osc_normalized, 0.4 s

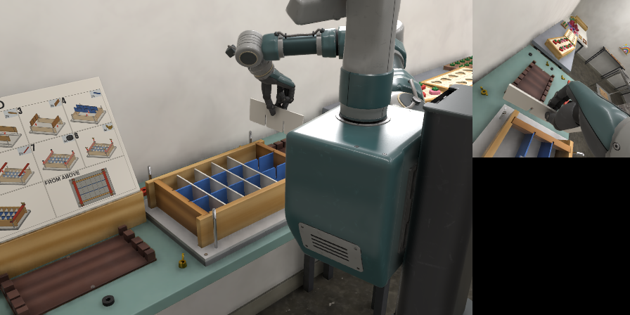R 522 -415 183, 1 1 -100, -19 -98 -1, 0, tips 14 40 124, 19 53 124, 4 55 125, -10 40 66, -21 39 59. Base. Camera -253 630 660, 60 -67 -43, -76 -65 -3

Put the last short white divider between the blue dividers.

[-0.205, 0.429, -0.076, 0.006, -0.001, 0.015, 1.00, 0.000, 0.000, 0.000, 0.000, 0.000, 0.000, 0.000, 0.000, 0.000, 0.000, 0.000, 0.000, 0.000, 0.000, 0.000, 0.000, 0.000, 0.000]
